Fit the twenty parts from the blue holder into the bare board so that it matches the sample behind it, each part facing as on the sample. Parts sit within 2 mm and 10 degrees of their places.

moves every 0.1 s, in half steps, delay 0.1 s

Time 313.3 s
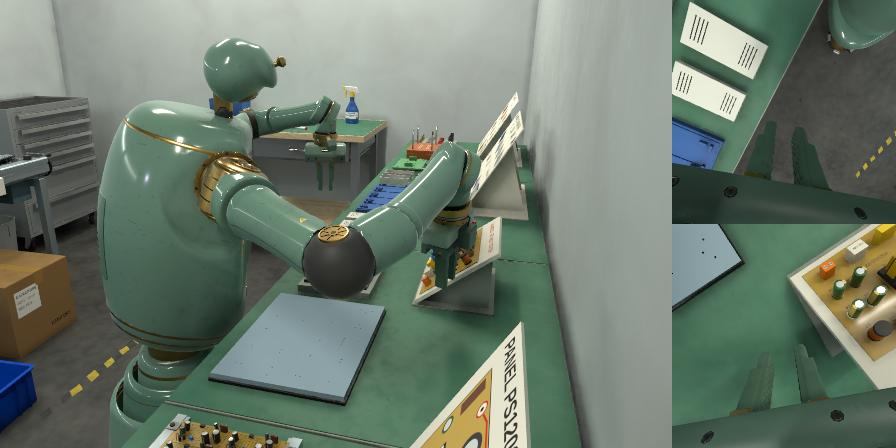C519 R544608472504599516542484589023e497572409 L490607624498600500400498504018e432566665

R478494505480400493500
R478494505482402495500e517500513
R478496505484410497500
R480496503488424499500 L498498498
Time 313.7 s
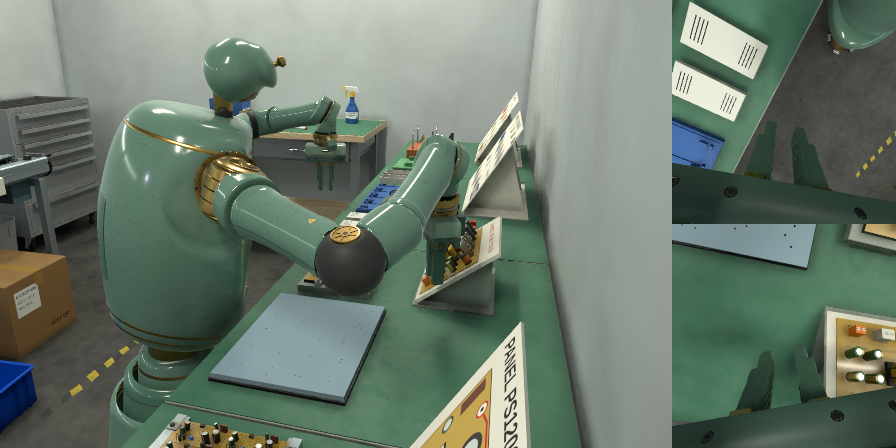C519 R540607473502600504473496596023e501573412 L490607624498600500400498504018e432566665

R488498501492450502500
R494498502496474502500
R496498500498490500500
R498498500
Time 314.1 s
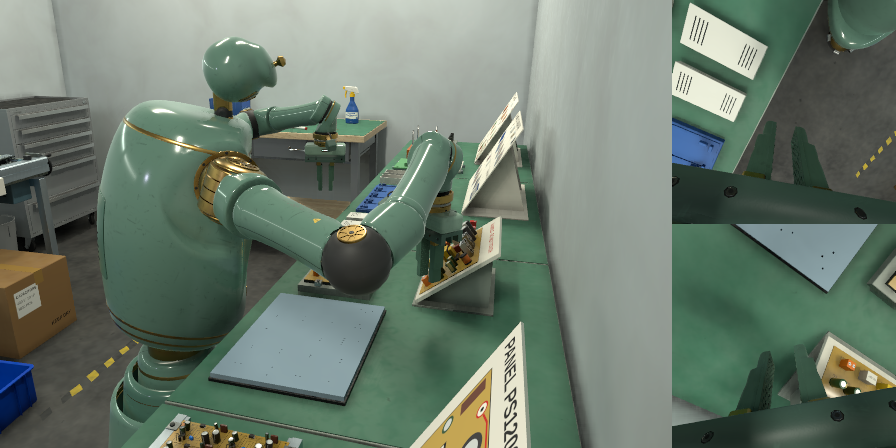C519 R538607474501600500450500586023e502573413 L489607624498600500400498504018e432566665

hold
hold
B500501499
B500503494
B499506487
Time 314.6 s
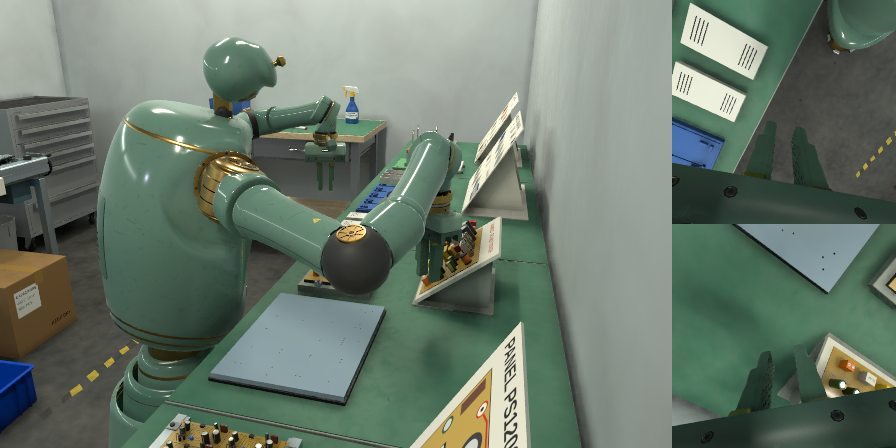C519 R538607473501600500450500587023e501573413 L490607624498600500400498505018e433566665

B498510481
B497514474
B496518467
B496522460
